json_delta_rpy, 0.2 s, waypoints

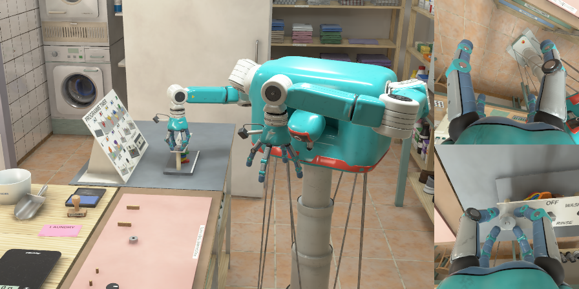R -39 -599 118, 0 -1 -100, -90 43 0, 37, tips 0 -25 123, 25 0 123, 0 25 123, -26 0 123. L 418 24 329, 0 0 -100, 0 -100 0, 126, tips 0 73 123, 73 0 123, 0 -73 123, -73 0 123. Base. Camera 1643 571 902, -81 -47 -35, -51 86 0

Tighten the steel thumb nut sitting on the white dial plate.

{"right": {"position": {"x": 0.2, "y": 0.0, "z": 0.7}, "rotation": {"roll": 0.0, "pitch": 0.0, "yaw": 29.5}, "thumb": {"thumb_x": 0.0, "thumb_y": 0.2, "thumb_z": -0.2}, "index": {"index_x": 0.3, "index_y": 0.0, "index_z": 0.1}, "middle": {"middle_x": 0.0, "middle_y": 0.3, "middle_z": 0.1}, "ring": {"ring_x": 0.6, "ring_y": 0.0, "ring_z": 0.4}}, "left": {"position": {"x": -0.1, "y": -0.2, "z": 0.6}}}
